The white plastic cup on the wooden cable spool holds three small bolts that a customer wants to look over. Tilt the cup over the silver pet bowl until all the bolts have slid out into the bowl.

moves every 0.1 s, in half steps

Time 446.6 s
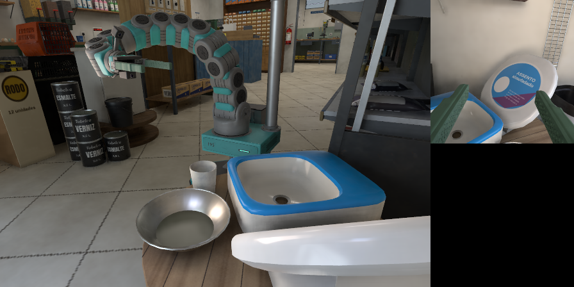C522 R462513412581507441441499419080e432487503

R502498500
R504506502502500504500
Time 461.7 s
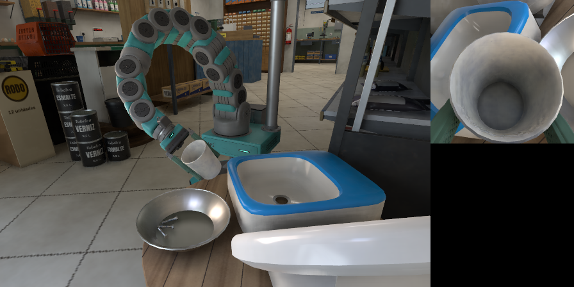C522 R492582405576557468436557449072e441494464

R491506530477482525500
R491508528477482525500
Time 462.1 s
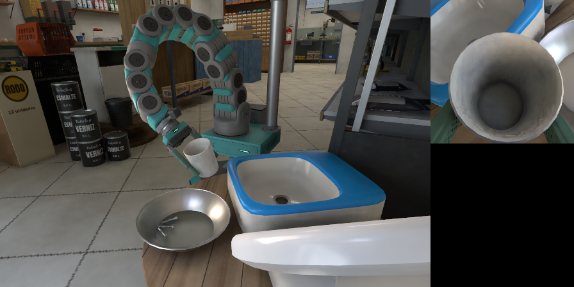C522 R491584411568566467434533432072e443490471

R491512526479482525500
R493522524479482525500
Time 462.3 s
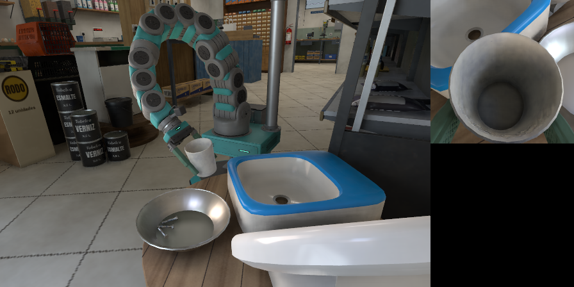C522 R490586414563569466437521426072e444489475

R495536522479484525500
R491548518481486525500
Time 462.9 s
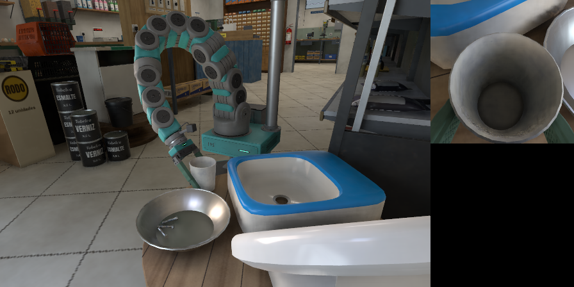C522 R489602417556574462443501418072e440501478

R500522502
R500514500
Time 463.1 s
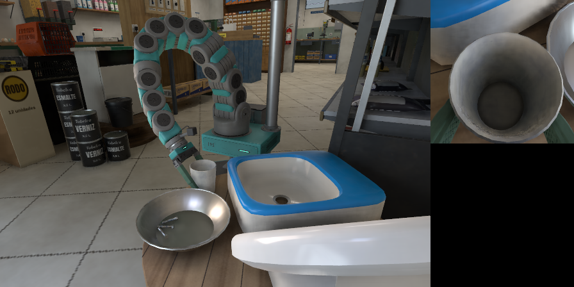C522 R488605417555574462443500418072e439503477

R500506500
hold
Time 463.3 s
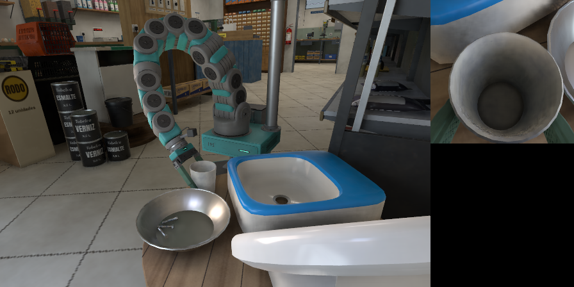C522 R488606417555574462443500418072e438504477

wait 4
R502498500
hold
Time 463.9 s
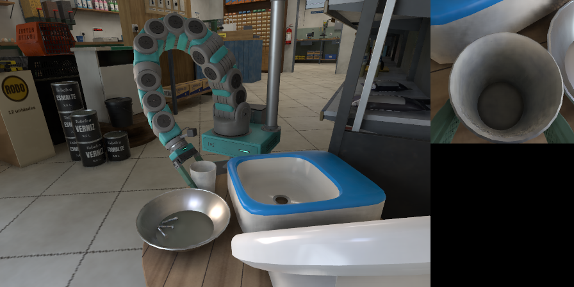C522 R489606417555574462443500418072e438504477

hold
hold
R502500502500500500510
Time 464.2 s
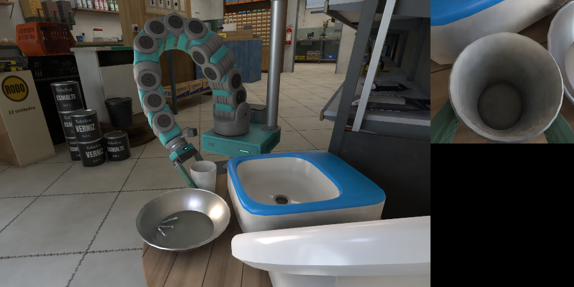C522 R489606417555574462443500418072e438504477

hold
hold
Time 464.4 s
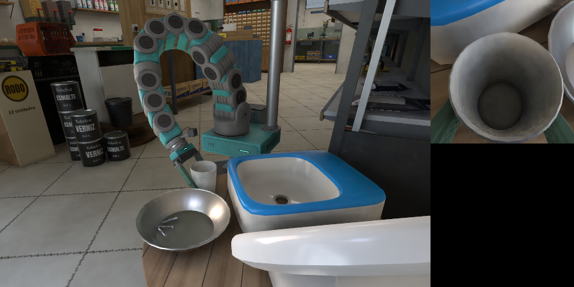C522 R489606417555574462443500418072e438504477

hold
hold
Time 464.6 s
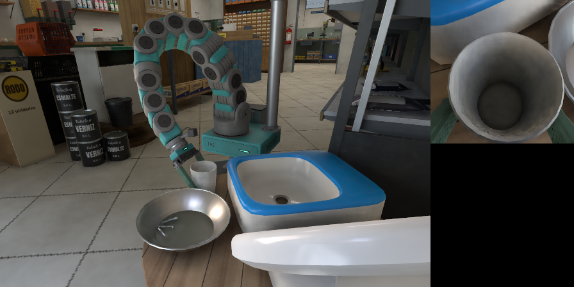C522 R489606417555574462443500418079e438504477

R500498500
R496494502
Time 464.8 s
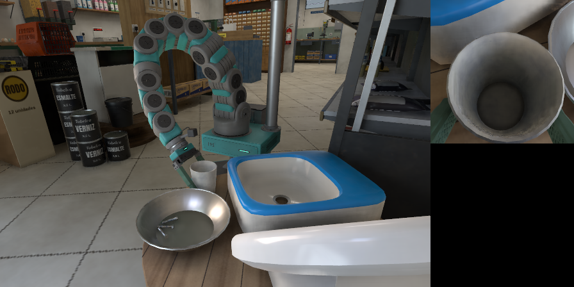C522 R489606417555574462443501418080e438504477

R490486508
R481474513
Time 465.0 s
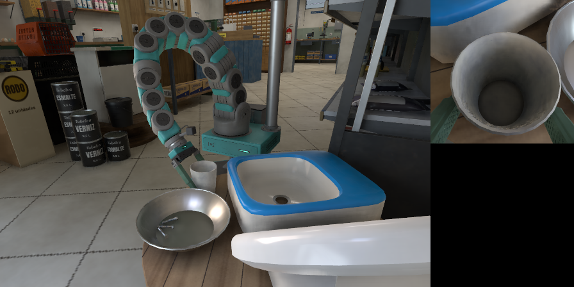C522 R487604418555574462443501418080e439502478

R473462519
R463448525
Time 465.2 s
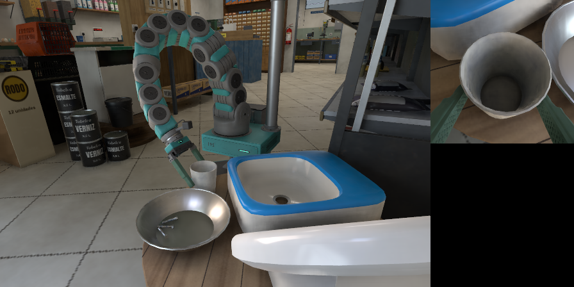C522 R485601420555574462443500418080e439499481

R457432528
R455426528
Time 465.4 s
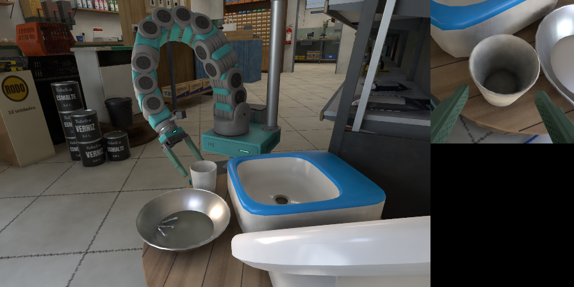C522 R479591424555575462443500418080e441492486

R459424529500500500500e514446549
R469434525
